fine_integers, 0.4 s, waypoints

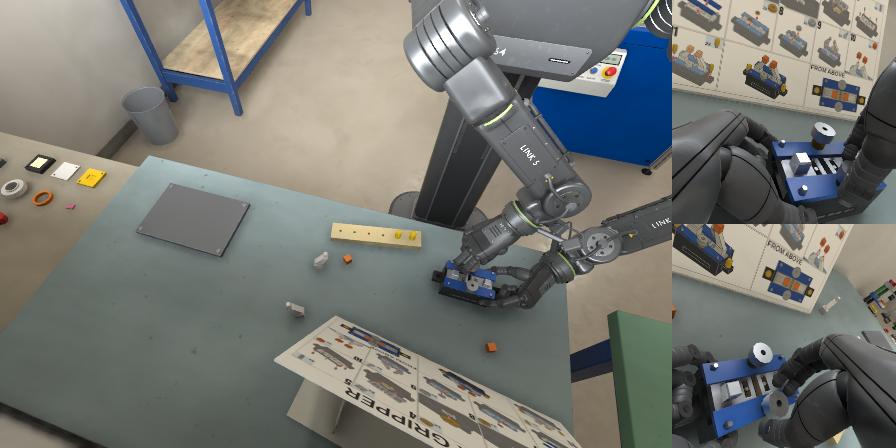R 488 -2 64, 0 -1 -100, 61 -79 0, 29, tips 12 18 104, 20 60 105, 5 60 105, -8 34 51, -18 34 46. L 511 34 29, -1 -85 -53, -100 1 0, 35, tips 13 -8 105, 13 -72 106, 5 -37 52, -8 -36 47, -19 -35 42. Base. Camera 855 -162 677, -52 -17 -84, -30 95 -1
48826,-164,6362,29686,10109,-52,2938,1184,1810,10442,1996,5974,10493,503,6041,10522,-824,3447,5075,-1837,3366,4623,51097,3448,2935,16024,-16090,8876,3474,1275,-752,10454,1301,-7231,10562,534,-3741,5237,-827,-3614,4683,-1873,-3465,4236,0,0,0

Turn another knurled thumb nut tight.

48826,-164,6762,28411,13238,-74,2957,1205,1782,10444,1995,6040,10493,500,6062,10519,-817,3400,5573,-1729,3180,4867,51115,3401,2903,16092,-16091,8869,1981,1351,-2449,10239,1355,-5521,10343,531,-3747,5254,-899,-3567,4692,-1774,-3474,4310,-24,2,2
